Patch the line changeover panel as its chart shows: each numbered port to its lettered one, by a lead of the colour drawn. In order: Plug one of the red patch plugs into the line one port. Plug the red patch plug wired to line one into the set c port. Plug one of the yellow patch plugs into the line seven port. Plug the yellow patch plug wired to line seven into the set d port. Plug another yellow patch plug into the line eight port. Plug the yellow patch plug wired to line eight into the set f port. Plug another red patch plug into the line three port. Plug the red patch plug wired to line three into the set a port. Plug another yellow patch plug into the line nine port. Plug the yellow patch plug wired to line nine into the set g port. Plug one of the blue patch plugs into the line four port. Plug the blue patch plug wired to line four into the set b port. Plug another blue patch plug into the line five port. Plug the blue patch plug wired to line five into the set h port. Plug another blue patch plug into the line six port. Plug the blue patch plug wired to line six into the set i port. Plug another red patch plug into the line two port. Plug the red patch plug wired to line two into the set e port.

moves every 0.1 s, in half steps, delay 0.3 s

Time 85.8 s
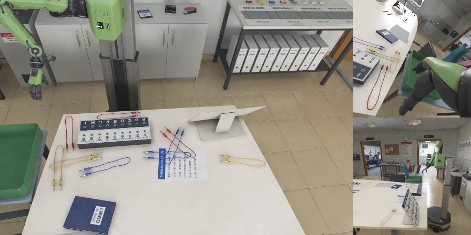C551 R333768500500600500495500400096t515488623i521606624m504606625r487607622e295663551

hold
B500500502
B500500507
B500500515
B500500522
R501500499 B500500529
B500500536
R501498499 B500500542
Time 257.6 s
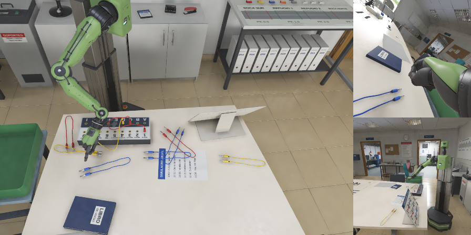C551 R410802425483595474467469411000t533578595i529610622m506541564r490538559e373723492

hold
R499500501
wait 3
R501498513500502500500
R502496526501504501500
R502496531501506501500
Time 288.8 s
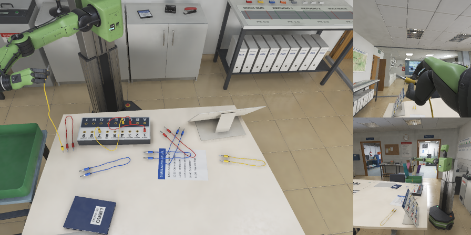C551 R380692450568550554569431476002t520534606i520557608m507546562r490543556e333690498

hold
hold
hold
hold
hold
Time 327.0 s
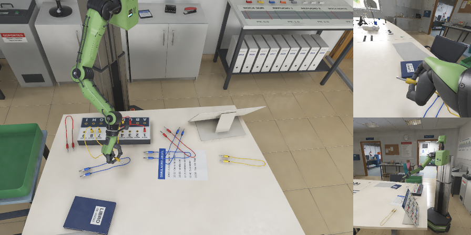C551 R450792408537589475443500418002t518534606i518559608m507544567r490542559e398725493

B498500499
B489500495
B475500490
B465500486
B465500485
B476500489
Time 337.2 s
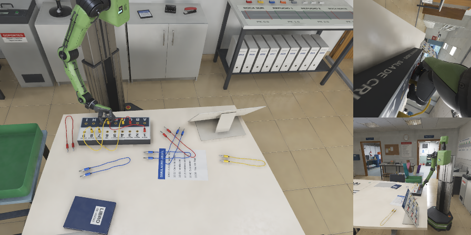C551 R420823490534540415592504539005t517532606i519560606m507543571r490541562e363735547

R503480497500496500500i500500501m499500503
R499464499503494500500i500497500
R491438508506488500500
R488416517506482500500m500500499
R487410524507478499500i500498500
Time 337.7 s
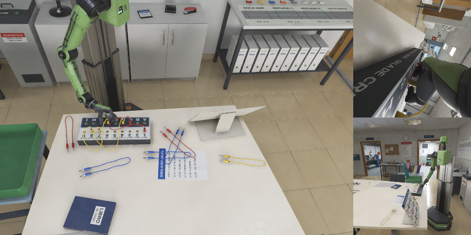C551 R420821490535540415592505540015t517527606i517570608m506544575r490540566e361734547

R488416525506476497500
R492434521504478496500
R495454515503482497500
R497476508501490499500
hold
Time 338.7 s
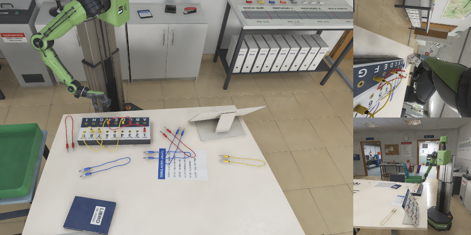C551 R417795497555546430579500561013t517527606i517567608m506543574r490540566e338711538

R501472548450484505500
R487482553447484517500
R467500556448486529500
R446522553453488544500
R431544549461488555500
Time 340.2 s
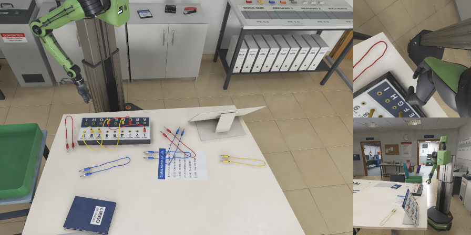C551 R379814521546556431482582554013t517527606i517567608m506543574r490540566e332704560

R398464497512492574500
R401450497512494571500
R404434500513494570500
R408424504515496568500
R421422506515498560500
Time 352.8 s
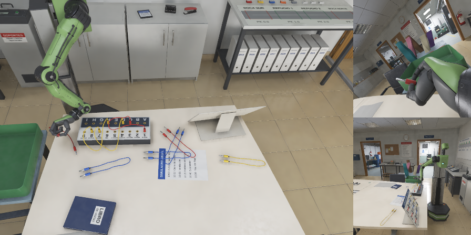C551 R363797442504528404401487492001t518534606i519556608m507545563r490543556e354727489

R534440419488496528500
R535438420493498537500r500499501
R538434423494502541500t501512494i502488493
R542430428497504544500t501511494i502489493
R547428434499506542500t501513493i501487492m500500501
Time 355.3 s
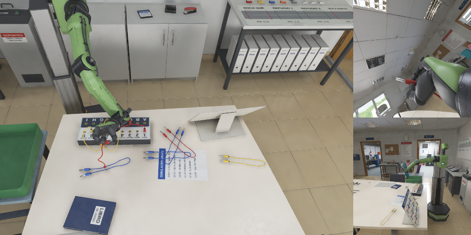C551 R453711380534492406417451474002t519534606i518556608m507546563r489543556e411696475

R559416475509476492500
R554422490505480490500
R549430503503482489500
R542442507505486487500
R532450508505488485500t501517490i503484490m500500499
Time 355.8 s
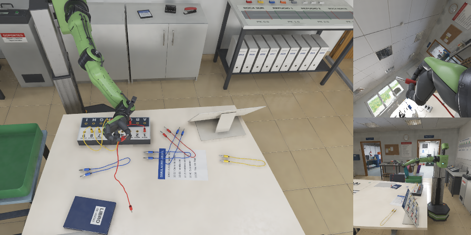C551 R471689371555495416422461451002t519534606i519556608m507546563r489543556e419688477

R522460506506490483500t501513493i502488493r500501499
R515470505506492486500t501510495i502491495
R508482503
Ri499490494
hold
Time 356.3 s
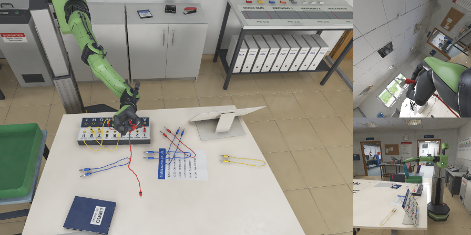C551 R481675373563490423424474441002t519534606i521556608m507546562r489544555e423681478

hold
hold
hold
hold
hold
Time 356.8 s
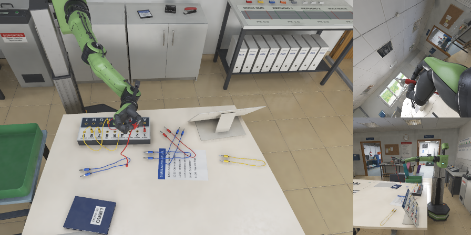C551 R482674373564490424424476440002t519534606i520557608m507546562r489544555e423680478

hold
hold
hold
hold
hold
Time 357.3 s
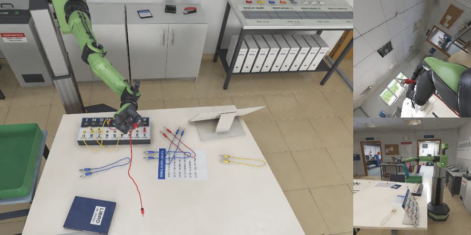C551 R482674373564490424424476440002t519534606i520557608m507546562r489544555e423680478

hold
hold
hold
hold
hold
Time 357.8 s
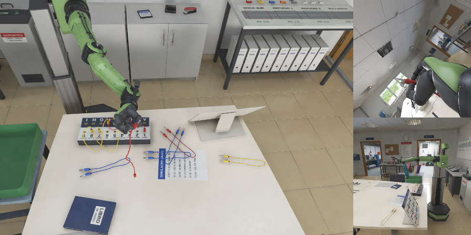C551 R482674373564490424424476440002t519534606i520557608m507546562r489544555e423680478

hold
hold
hold
hold
hold
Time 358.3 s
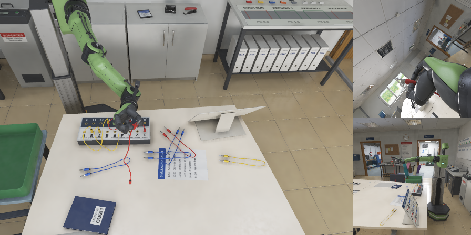C551 R482674373564490424424476440002t519534606i520557608m507546562r489544555e423680478

hold
hold
hold
hold
hold
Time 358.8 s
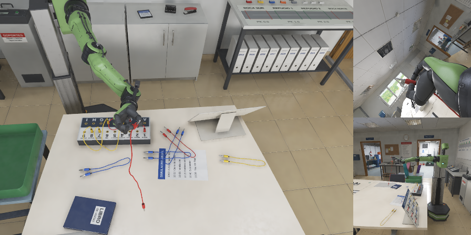C551 R482674373564490424424476440002t519534606i520557608m507546562r489544555e423680478

hold
hold
hold
hold
hold
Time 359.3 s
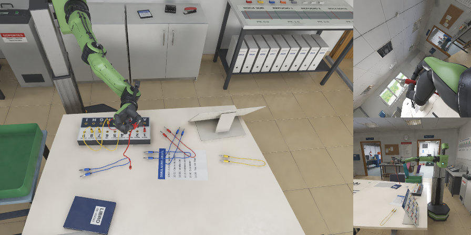C551 R482674373564490424424476440002t519534606i520557608m507546562r489544555e423680478

hold
hold
hold
hold
hold
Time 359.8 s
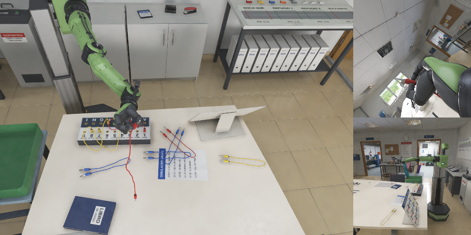C551 R482674373564490424424476440002t519534606i520557608m507546562r489544555e423680478

hold
hold
hold
hold
hold
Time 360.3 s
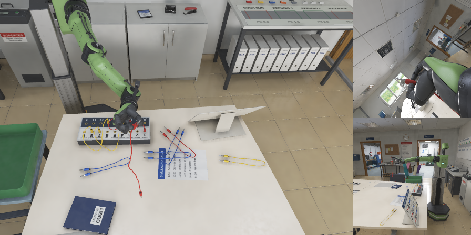C551 R482674373564490424424476440002t519534606i520557608m507546562r489544555e423680478

hold
hold
hold
hold
hold
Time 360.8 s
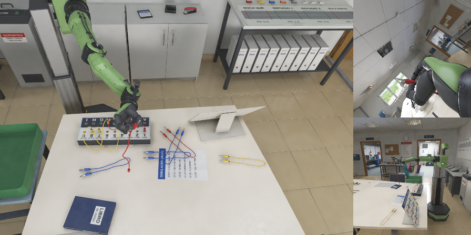C551 R482674373564490424424476440002t519534606i520557608m507546562r489544555e423680478

hold
hold
hold
hold
hold
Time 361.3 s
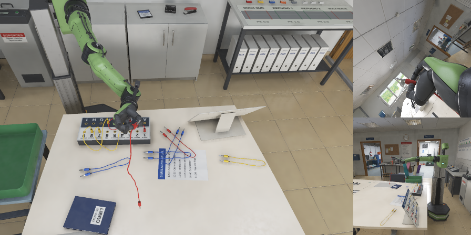C551 R482674373564490424424476440002t519534606i520557608m507546562r489544555e423680478

hold
hold
hold
hold
hold
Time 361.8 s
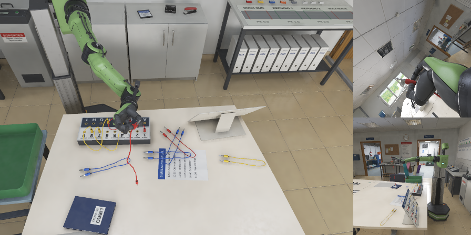C551 R482674373564490424424476440002t519534606i520557608m507546562r489544555e423680478

hold
hold
hold
hold
hold
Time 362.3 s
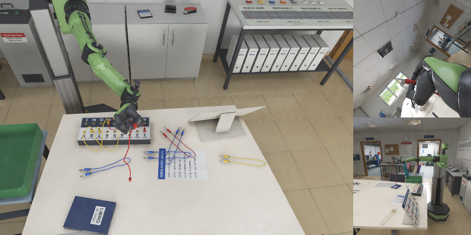C551 R482674373564490424424476440002t519534606i520557608m507546562r489544555e423680478

hold
hold
hold
hold
hold
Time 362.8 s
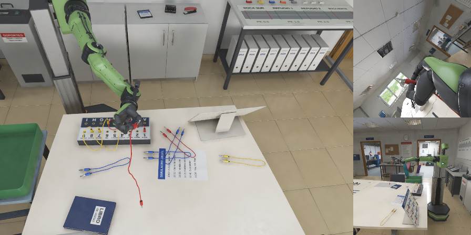C551 R482674373564490424424476440002t519534606i520557608m507546562r489544555e423680478

hold
hold
hold
hold
R500504503
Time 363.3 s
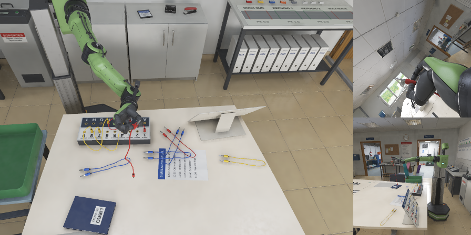C551 R482674373564490424424476440002t519534606i520557608m507546562r489544555e423680478

R500518503e500518500
R500536500e500534500
R500548500e500544500
R500548500e500544500
R500546500e500544500
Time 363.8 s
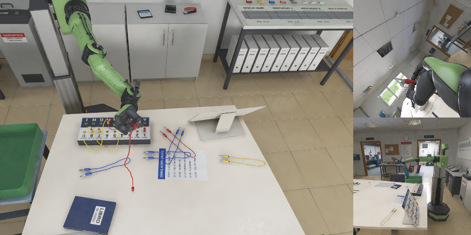C551 R482677374564490424424476440002t519534606i520557608m507546562r489544555e423682478

R500542500e500544500
R499540501e500542500
R500536500e500538500
R501524501e501532501
hold
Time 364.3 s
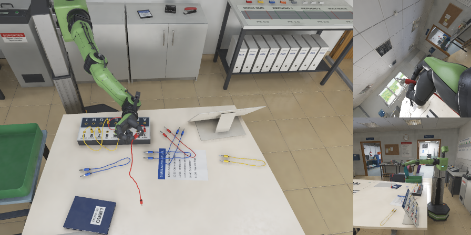C551 R482690373564490424424476440002t519534606i520557608m507546562r489544555e423694478

hold
hold
R499500501
hold
hold
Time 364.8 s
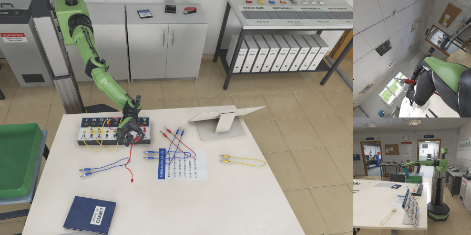C551 R482694373564490424424476440002t519534606i520557608m507546562r489544555e423700478

hold
hold
R503510497504494499500
R510522493509486497500
R513532491511480498500
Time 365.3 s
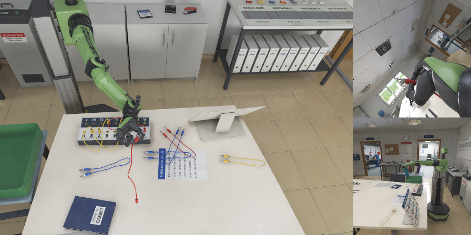C551 R482694373564490424424476440002t519534606i520557608m507546562r489544555e423700478

R516538491513478496500e496512498
R517548492519474496500t502512494i501489494m500500501r500499501
R519558494523470498500t502511494i501490494
R520566498528468498500i501489494
R518582505534466498500t501514493i502487493
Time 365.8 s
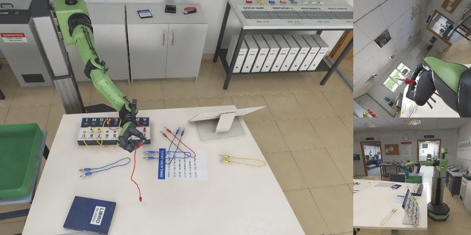C551 R486702372575495434434484427002t519534606i520557608m507546562r489544555e423702478

R517590515540464498500t501516491i503486491
R513596523544464503500t501519489i504483489
R509604536549464506500t502520488i504481487
R503608550554464507500t502521487i504480486
R494608561558466509500
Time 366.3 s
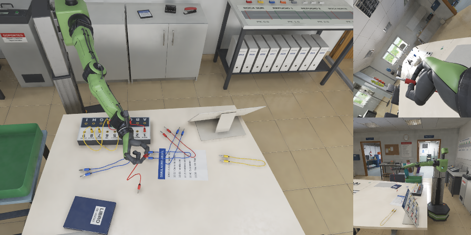C551 R492724374592509462461512409002t520534606i519556608m507546563r489543556e420708477

R486602570559468510500
R481594579560470512500
R472586587562472510500
R466576595563474512500
R459570599566476515500
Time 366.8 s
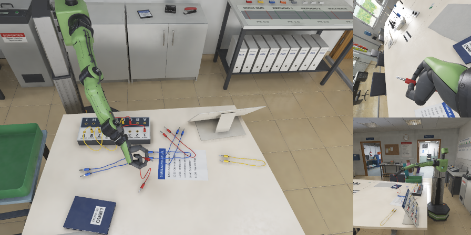C551 R491754391597526502487557419001t520534606i519556608m507546563r489543556e416712476

R456558605567478516500
R451552606567482516500
R453540607569486518500
R450534607570488519500
R451528603570492522500
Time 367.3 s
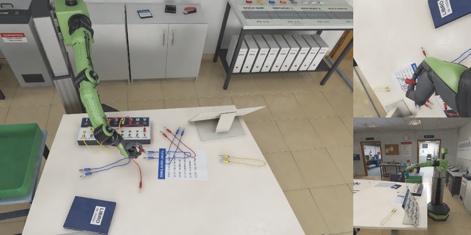C551 R480773418589524538490593465001t520534606i519556608m507546563r489543556e411717474

R454524598569496526500
R460524592567500530500
R463526587564504533500
R469528581560510537500
R474528577555514541500
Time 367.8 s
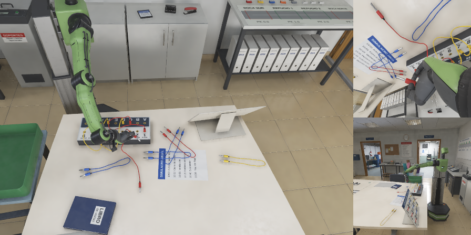C551 R467781446583511554471592527001t520534606i519556608m507546563r489543556e405719474

R478532567550516544500t501519489i504481487
R484532559543516542500t501520488
R489532549537516539500
R490530542530516538500t500515492i503485490m500500499r500501499
R492528538526516536500t500510494i502489493m500500498
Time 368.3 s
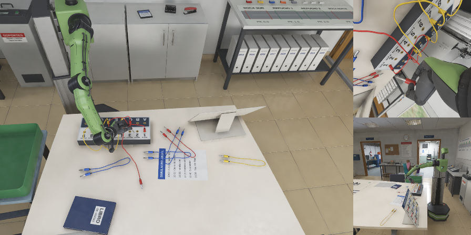C551 R460790466586515549450549571002t520534606i519556608m507546563r489543556e400725474

R493524534523514533500t500509495i502490494m500500499
R495520530519512526500
R496518525515510522500
R497514520512508519500
R497510514509506516500
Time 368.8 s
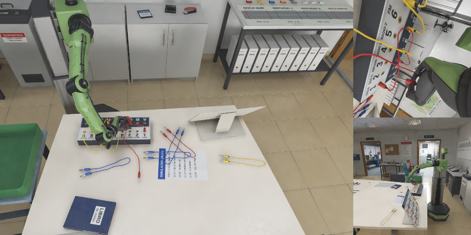C551 R458799476585531543452511587002t519534606i519557608m507546561r489544555e396729474

R498504510507504510500
hold
hold
R500500500
hold
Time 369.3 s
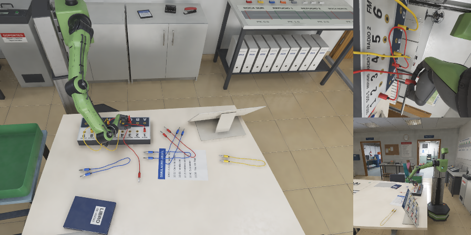C551 R457802480582539541457496590002t519534606i520557608m507546562r489544555e395731475

R501510501497504503500
R503520503496508507500
R504530504494512511500
R504536504494516511500
R501534504497516508500
R500526503498514504500
R500514500
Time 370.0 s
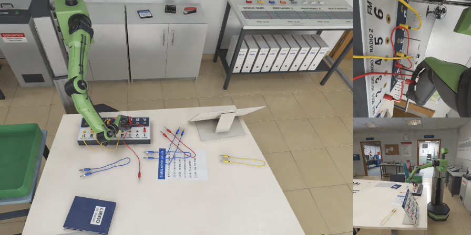C551 R458806480583544535462497593002t519534606i520557608m507546562r489544555e394731475

R500504500
hold
hold
R497500500499500501500
R494502500
R494504500500502503500
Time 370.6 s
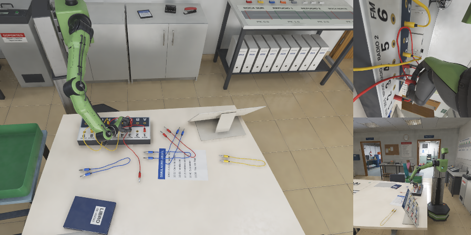C551 R458812480584548527471497596002t519534606i520557608m507546562r489544555e392733476

R496506501498502504500
R497508500499504501500
R499508501500504500500
R499506501500504500500t500511495i501489494m500499501r500499501
R500504500t500512494i501488493
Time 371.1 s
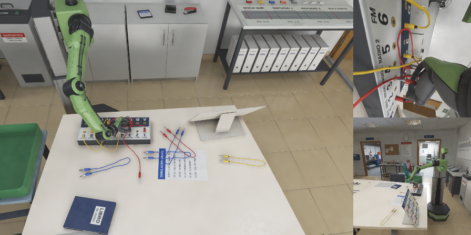C551 R457813480583550526472497596002t519534606i520557608m507546562r489544555e391733475

R500502500500502500500t500511495i501489494m500500501
hold
Rt501513493i501487492
R500500500t501511495i503489494
Ri502489494
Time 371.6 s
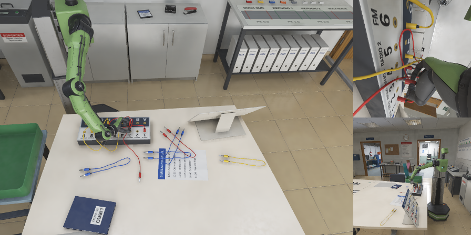C551 R457815481583550524474497597002t519534606i520557609m507545563r489543556e390734476

R500502500500502500500
R499506496500504500500t500513493i499486491
R499512499500506500500i503487492
R499516501500508500500t500511494i502489493
R500518500499510499500t501513493i502487492
